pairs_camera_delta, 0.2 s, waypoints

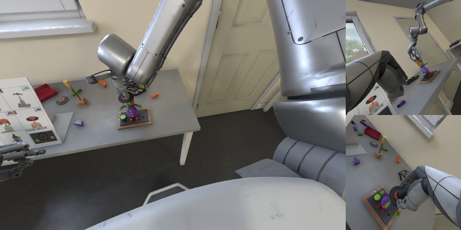R -208 -94 532, 1 61 80, -53 -67 52, 38, tips 14 24 134, 26 78 136, 7 78 136, -11 43 71. L -442 126 415, 45 -14 88, -30 91 29, 0, tips 23 -48 87, 19 -52 134, 7 -47 80, -11 -44 71. Base. Camera 551, 0 -60 -80

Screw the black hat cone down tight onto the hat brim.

R: position x=+1 y=+0 z=+0 rotation rx=-0.5 ry=-17.9 rz=-22.2 grip=-1 thumb thumb_x=+0 thumb_y=-1 thumb_z=+0 index index_x=+0 index_y=+0 index_z=+0 middle middle_x=+0 middle_y=+1 middle_z=-1 ring ring_x=+0 ring_y=+0 ring_z=+0 | L: position x=+0 y=+0 z=+0 rotation rx=-0.1 ry=+0.2 rz=-0.1 thumb thumb_x=+0 thumb_y=-1 thumb_z=+0 index index_x=+0 index_y=+0 index_z=+0 middle middle_x=+0 middle_y=+0 middle_z=+1 ring ring_x=+0 ring_y=+0 ring_z=+0 | base forward=+0 left=+0 turn_left=+0.0
